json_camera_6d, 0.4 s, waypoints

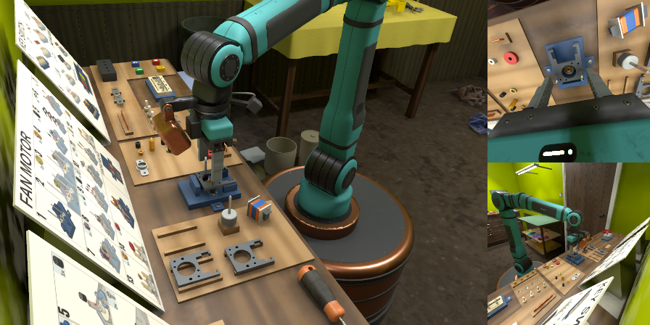R -70 5 854, -6 82 57, 42 54 -73, 65. Camera 565, 7 -82 -57
{"arm": {"position": [-0.070, 0.005, 0.854], "rotation": [0.906, -0.194, 0.377, 0.419, 0.541, -0.730], "gripper": 0.065}}

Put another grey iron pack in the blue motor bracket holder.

{"arm": {"position": [-0.059, -0.014, 0.814], "rotation": [0.905, -0.195, 0.377, 0.420, 0.541, -0.729], "gripper": 0.065}}
